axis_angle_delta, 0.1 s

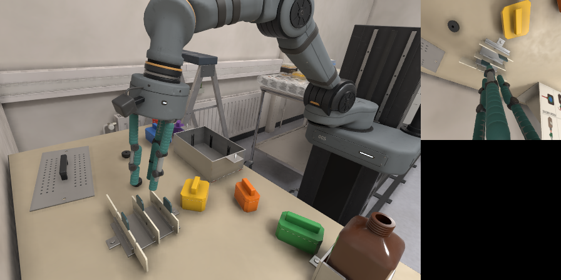R 721 -123 127, 21 1 -98, -92 34 -19, 30. Base. Camera 876 233 409, -60 -66 -45, -76 64 7

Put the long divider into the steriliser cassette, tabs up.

position: 3.6 1.1 -1.9; rotation: -0.26 -0.13 0.96 13.3
base: 0.0 0.0 0.0
